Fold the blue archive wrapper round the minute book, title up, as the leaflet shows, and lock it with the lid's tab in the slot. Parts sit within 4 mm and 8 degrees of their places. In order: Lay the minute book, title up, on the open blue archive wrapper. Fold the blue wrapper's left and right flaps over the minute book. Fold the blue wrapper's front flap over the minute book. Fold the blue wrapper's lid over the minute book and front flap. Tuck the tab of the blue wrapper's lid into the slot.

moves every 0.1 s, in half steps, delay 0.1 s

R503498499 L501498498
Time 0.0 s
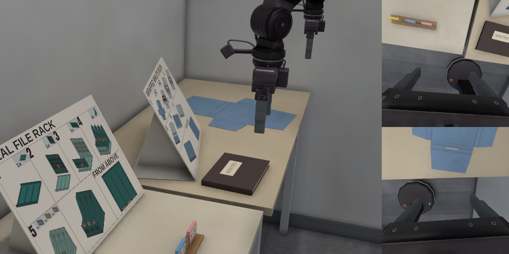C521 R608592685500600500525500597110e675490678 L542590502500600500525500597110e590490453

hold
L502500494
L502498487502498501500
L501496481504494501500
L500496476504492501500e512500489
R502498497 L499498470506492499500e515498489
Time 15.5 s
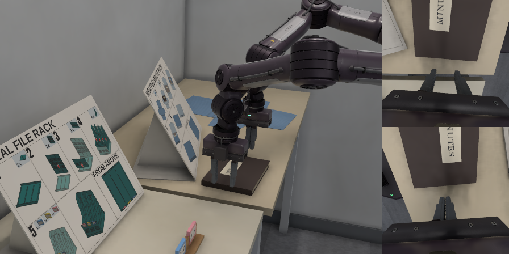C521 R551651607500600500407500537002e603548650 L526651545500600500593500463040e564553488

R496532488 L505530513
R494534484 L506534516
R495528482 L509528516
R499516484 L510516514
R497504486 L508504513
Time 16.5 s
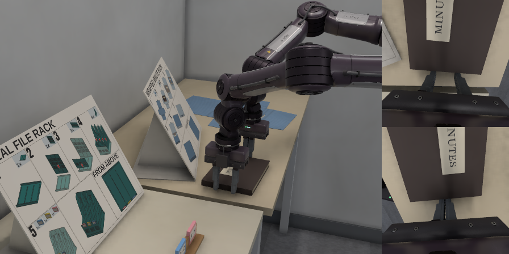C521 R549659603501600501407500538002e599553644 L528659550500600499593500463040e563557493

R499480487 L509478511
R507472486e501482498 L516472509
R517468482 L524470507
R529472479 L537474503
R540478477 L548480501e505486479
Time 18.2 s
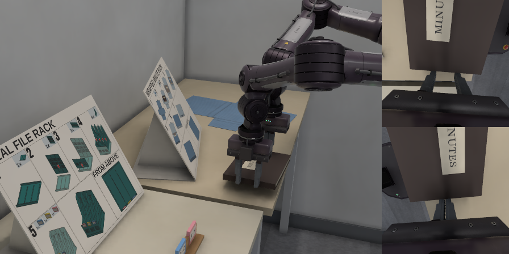C521 R564652599501600502407500538002e603548651 L542652546500600498593499463040e565553484

B504497492
B505495489
B506494487
B507494486
B507494486
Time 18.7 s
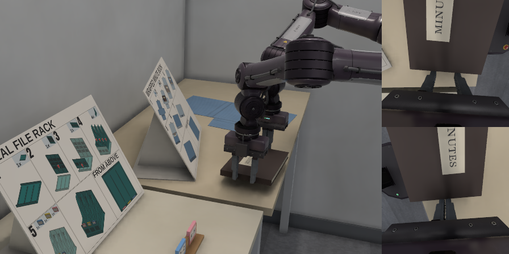C521 R564652607501600502409500542002e605548657 L540652554500600498591499459040e560553492

B507493485
R496494488 B507493485
B507494485
B507494486
B507494487
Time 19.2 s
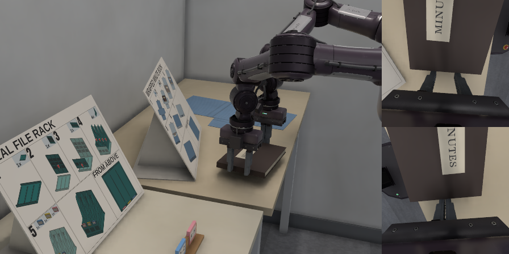C521 R564652617501600501412500547002e609549665 L538652566500600498589499454040e554553503

B506495489
B504496491
B503497493
B502498495
hold
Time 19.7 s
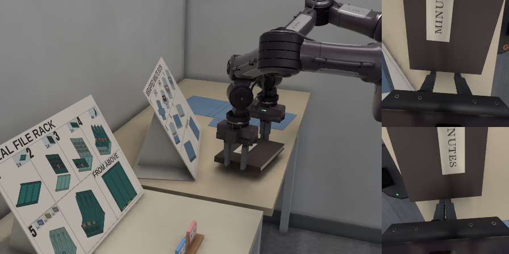C521 R565652624501600501413500550002e611548670 L536652574500600498587499451040e551552509

B503498495
B508494485
B514487471
B519481459
B525476448
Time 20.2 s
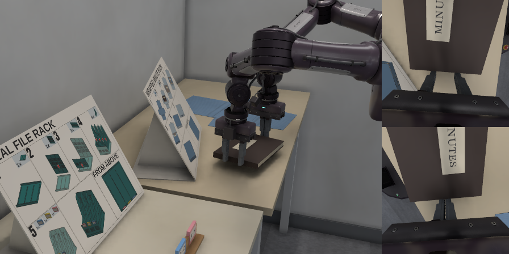C521 R566652634501600502417500555002e616549680 L534652586500600499584500446040e543553526

B529472439
B531469432
B533467428
B534466427
B533467428
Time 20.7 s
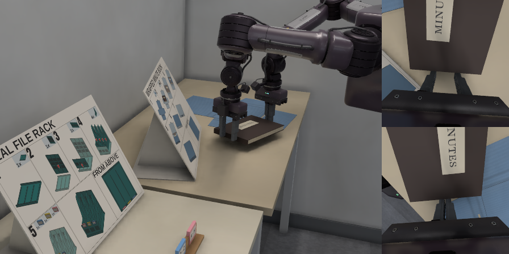C521 R577652674502600501431500572002e634549705 L536652634500600498570499428040e531553568

B531469431
B528471437
B525475447
B520481457
B515487469
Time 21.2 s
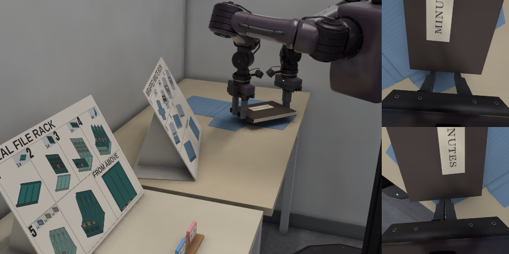C521 R602652717501600500453500588002e667548732 L552652689499600498548499412040e530552629

B508493482
hold
hold
hold
hold
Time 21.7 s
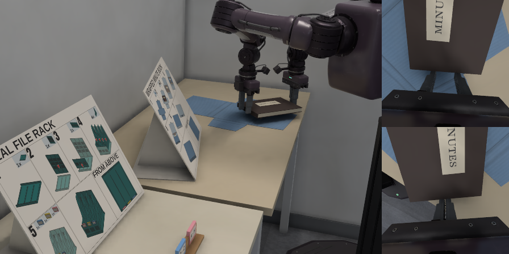C521 R607652722502600501457500590002e671548734 L555652697499600499544499410040e530552635

hold
hold
hold
hold
hold
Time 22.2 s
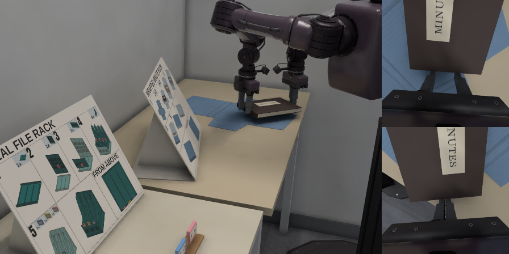C521 R607652723502600501457500590002e671549734 L555652697499600499544499410040e530553636

hold
R485494497498496503500 L509496504504500498500
R480494501498494503500 L508496503504496498500
R472494502499490504500 L503494499502492497500
R464494507499486504500 L498494499502488497500
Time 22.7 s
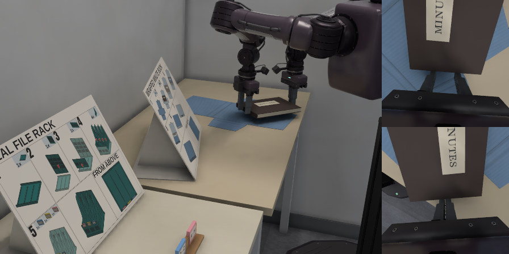C521 R606652724502600500454501589002e669548734 L555652697499600499547500412040e530553634

R455494513499482504500 L494494498502484497500
R447494517499478504500 L492494497502480497500
R440494520498474503500 L491494496502476497500
R435494521498472503500 L488494497502474497500
R430494520498470506500 L487494498504474498500
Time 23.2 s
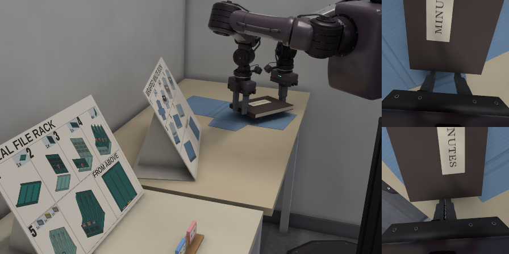C521 R596652730502600501440501580002e661549731 L550652695499600499561500421040e528554631

R430496520498470506500 L487494498504472498500
R429496519498470503500 L488494499502472497500
R431496516498470503500 L490494500501474498500
R436494512498472503500 L492494504503476499500
R443496509499476504500 L494494505504478498500
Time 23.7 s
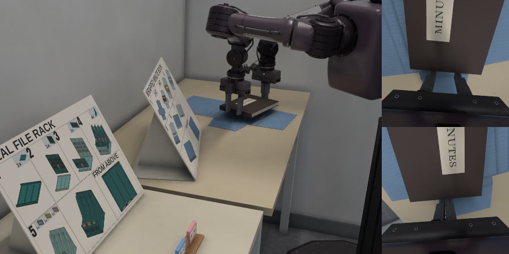C521 R577652739502600500419501559002e642552720 L543652692499600498581500442040e526555627

R451504505499478504500 L497500505504482498500
R458512501498482503500e451548452 L500510507504486498500
R471516497498488503500e459552460 L502514508503490499500e506506509
R481516492498492503500 L503512509503494499500
R491508489 L508504510
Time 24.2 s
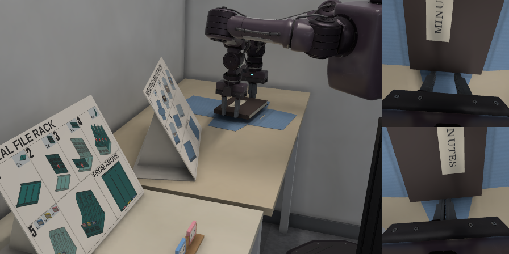C521 R567655743501600501412500547002e632561710 L541656691499600498589500455040e526557627

hold
hold
R497504483 L507500507
R495512482 L505508506
R498512482 L507508507
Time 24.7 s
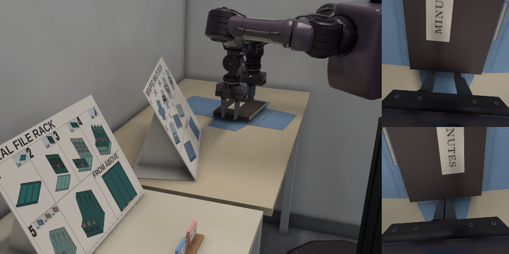C521 R566657743501600501411500546002e631563709 L541658691499600498590500456040e526558626

R499506484 L508502510
R499504484496498502500 L509502508
R500504486
R502504489 L507502505
R503502495 L503502499
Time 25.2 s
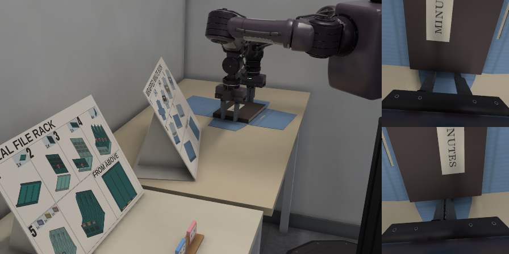C521 R566658742500600501411500546002e631564709 L540659691499600499590500456040e526559626

R508500503 L500498493
R515496513 L495494479
R542488534 L495488448
R565484550 L497486420
R573488560 L493488408
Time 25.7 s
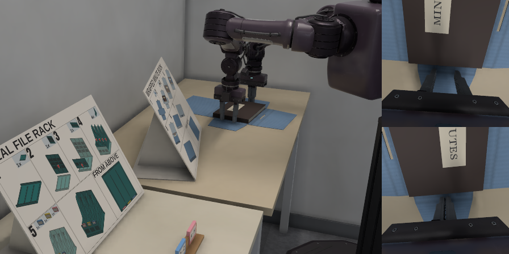C521 R569658746500600500411500545002e634563712 L539658686500600500589500455040e524558620

R567496561e535508534 L488496412
R547506549 L485508434
R526514532 L485514461
R511518515 L492518483
R506516502 L499516494
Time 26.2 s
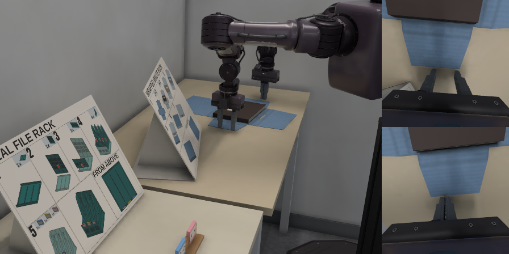C521 R583659761500600500411500545002e642564721 L535659666500600500589500455040e521559600

R505510496 L503510499
hold
hold
R505504496 L503504502
R503502495 L504502505
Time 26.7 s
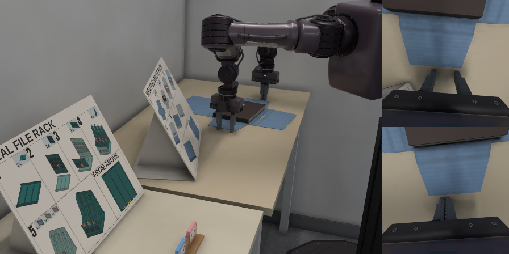C521 R583660761500600500411500545002e642564720 L535660665500600500589500455040e521559600

R503502492 L505502506
R500504490 L506502509e501498516
R499504487 L508502510e500494517
R499502484 L508502510
L505500506
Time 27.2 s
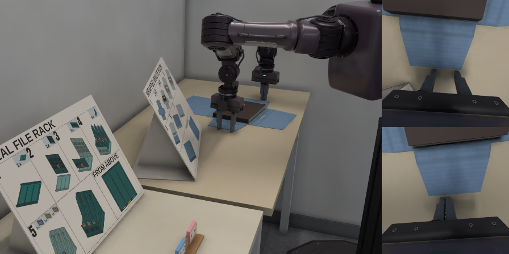C521 R583660761500600500411500545002e642564720 L536660667500600499589500455040e521558603

R500498493 L505498506
R500492493 L505490506
R501482491 L505482506
R501470488 L506470509
R499464484 L509462511
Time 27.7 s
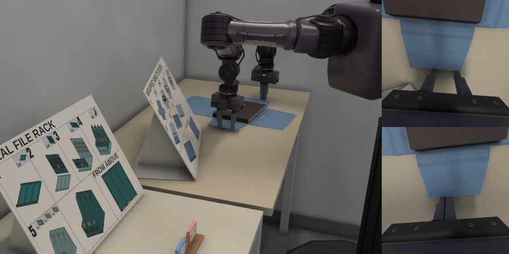C521 R583658760500600501411500545002e643561722 L536658667500600499589500455040e521557602

R495460482 L510458517
R494460477 L513458521
R490462472 L515460525
R488468468 L519466530e505476532
R482484459 L522482539e508470549
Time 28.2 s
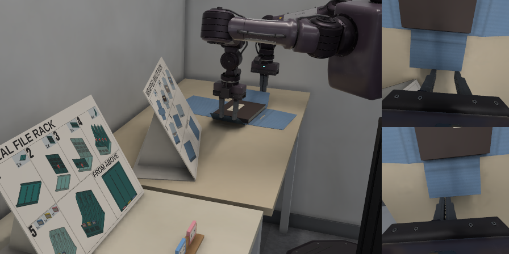C521 R580647756500600501411500545002e645555722 L538648672500600499589500455040e522553606

R481500450 L526498547
R479512449 L528510548
R482520459 L523520540
R491534477 L513534521
R502550497 L503548499
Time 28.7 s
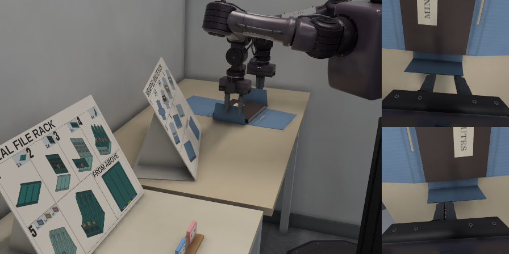C521 R575649745500600500411500545002e642556720 L544649683500600500589500455040e524553619

R504564501 L496554495
R502542504 L498538499
R504522498 L506520499
R503506495 L506504502
R503498492 L507498505
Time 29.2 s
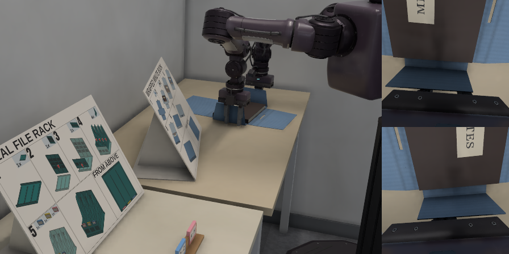C521 R575660745500600500411500545002e640563719 L543660682500600500589500455040e524557620

R501498491 L505498506
R500496490 L507496507
R499492487 L506490509
R497490486 L508486510
R499488484 L508484513
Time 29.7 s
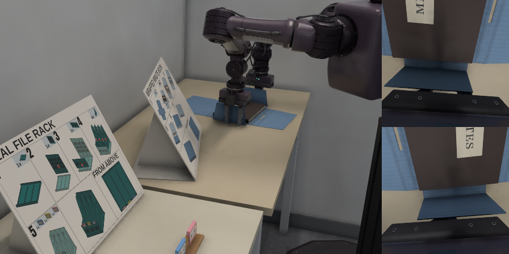C521 R575659745500600501411500545002e640562719 L544659682499600499589500455040e524557620

R497488483 L510484514
R495490482 L510486517e504490512
R496494481 L512492518
R496500481 L512498518
R497506483 L510504514
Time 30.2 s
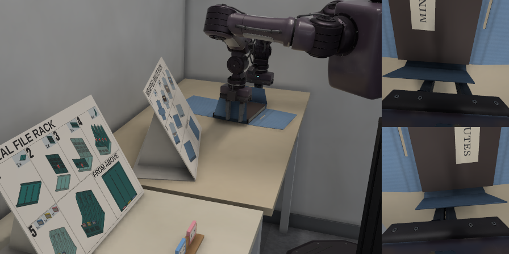C521 R574656742500600501411500545002e640560719 L545656685500600499589500455040e525555623

R497508486 L508506510
L505504506
R502498497 L503496502
R504484498 L503482499
R504470498 L503470499
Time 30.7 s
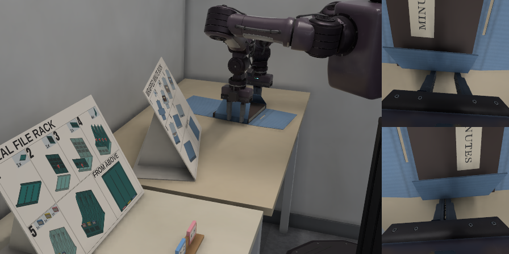C521 R573658740500600500411500545002e640561718 L546658687500600499589500455040e525556624

R501468488498500506500 L508468510
R497472476497500515500 L511470522
R496480473496500524500 L512478525
R499486473495500533500e578498549 L511486527
R499492470495500540500e591508550 L511494530e513498531
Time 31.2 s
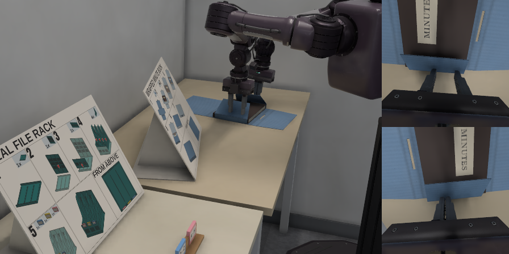C521 R571651736487599498411489545002e654556728 L548650691500600500589500455040e527553627

R497496466492500543500e593522542 L511500530e513500533
R497504466492500543500 L511506530e515502535
R498510467492500540500 L509514526
R500508476493500539500 L505514521
R502506482493500534500 L503516514
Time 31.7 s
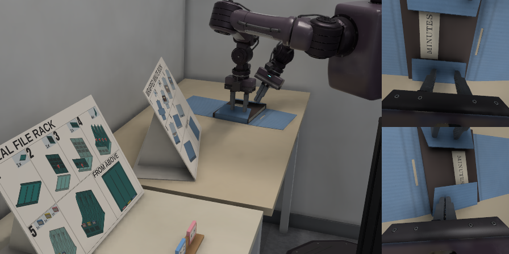C521 R570651727450586492422459547002e678565737 L550652699500600500589500455040e530554635

R506508487495500528500 L501516506
R505510493497500522500 L499514502
R504508498 L500508500
hold
hold
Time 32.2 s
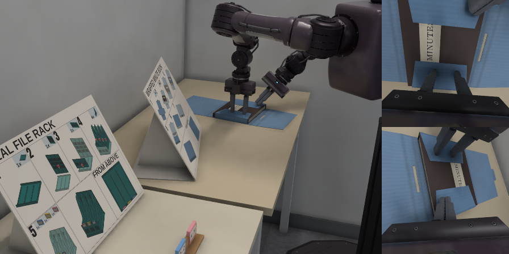C521 R571652725433574489432445549001e686571737 L550655701500600500589500455040e531555637

L501502498501500498540
L503498499499496497540
L506496509498472496540
R503504499500500500500 L510494524499446494540
L510494536499426494540
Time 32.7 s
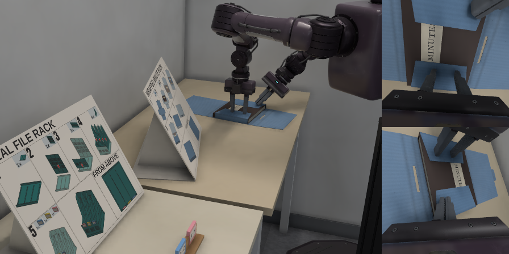C521 R571653725433574489432446549002e687571737 L551654703502600499595498469046e531557638

L504494544501410496540e514518526
L497498544504404498532
L489498544509402501500
L480498540511402505500
L474498535510406510500
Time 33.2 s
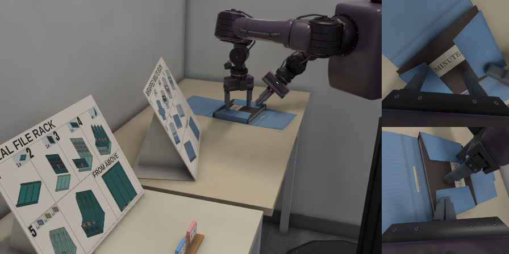C521 R571653725433573489432445549001e687571737 L550654715502600506585495553096e534563642

L476500525508422510500e514508522
L480502515507442512500
L488504507500468510500
R506502499 L497508501495490507500
R519496496503500495500 L501508498
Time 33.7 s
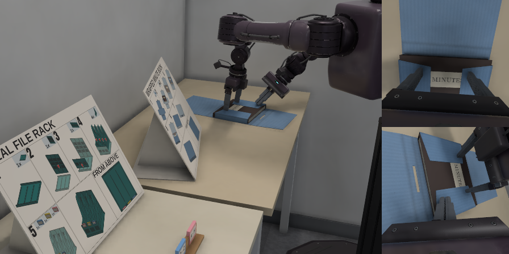C521 R571653725433573489432445549001e687571737 L544654720489599508545498589100e536564646

R543490491507502490500 L501508498499500502500
R575492479517506475500 L501508498500500500500
R603498466527508458500e497446505
R613506459528506444500
R614512457522506435500
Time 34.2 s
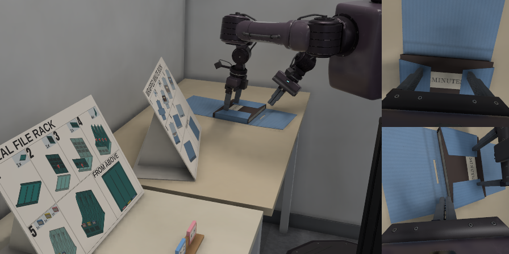C521 R590652720452587504422455544002e688561738 L544655720487599506545500589100e538565647

R608516452502502433500
R594520451482500437500
R561524467483500457500
R527524485492500480500
R509516494
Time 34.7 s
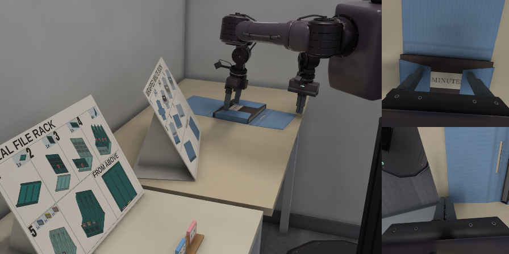C521 R613657709498600501411498545002e675559736 L544655720488599506545500589100e538565647

R504504498499500497500
hold
hold
hold
hold
R497500501e496496499
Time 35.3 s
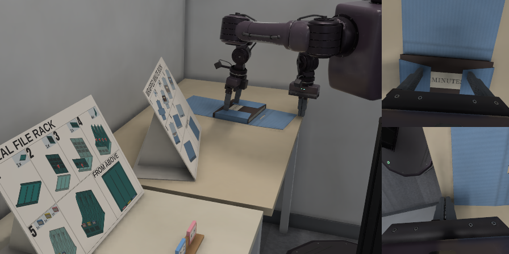C521 R614659709500600500411500545002e675560736 L544655720488599506545500589100e538565647

Re496496499
hold
hold
R499504502 L502510497500500500505
R495510504 L502514497
R493510503
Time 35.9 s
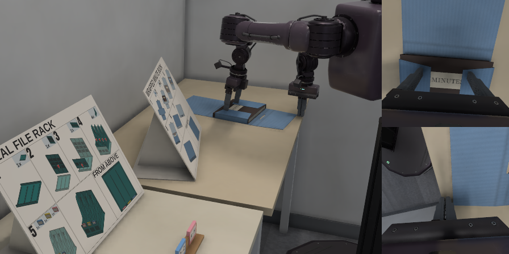C521 R613659709500600500411500545002e674560736 L544655720487599506545500589100e538565647

R493506503
R491504503 L501514498
R489504505 L502514497
R491502503
R493498503500502500500
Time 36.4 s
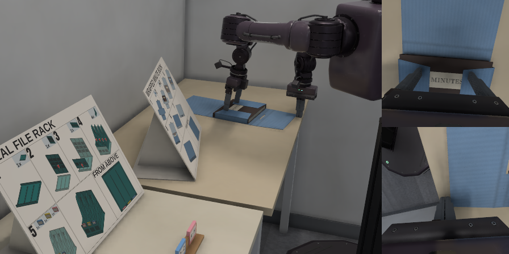C521 R611660710500600500410500544000e672560736 L544655721487599506545500589104e538565648

R494492501 L502510497
R494484501 L501508496
R492472502
R491462503
R488456504e495460497
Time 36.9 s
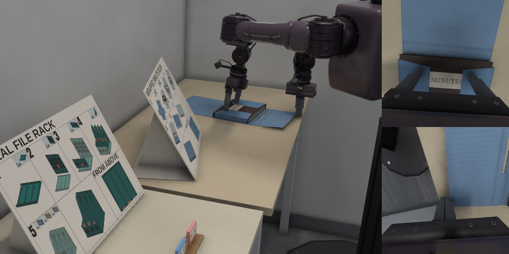C521 R611656710501600500411501545000e673557736 L544655721487599506544500590104e538565648

R482452505e492446494
R477450509e488458492
R473454511
R467456513e491486496
R465464515502500504500e486496495
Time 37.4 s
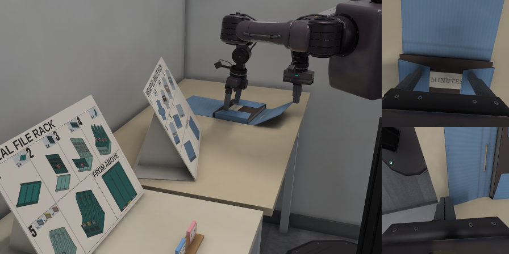C521 R606643713501600500411501545001e670548734 L544655721487599506544500590104e538565648

R462478517507500512500e498496499
R458490519510500521500
R454496522514500529500
R453500523516500533500
R453508523516500533500
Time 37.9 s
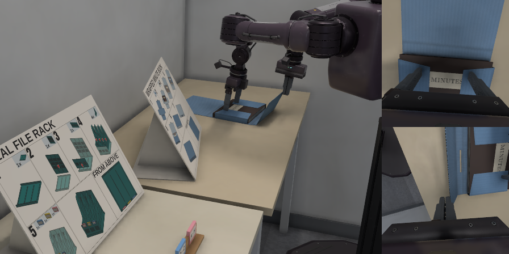C521 R595639718484598508412482544002e673548735 L544655721487599506544500590104e538565648

R456518521516500533500
R472534512516500530500
R491544503514500526500
R504550498510500521500
R508550496507500515500e515532506
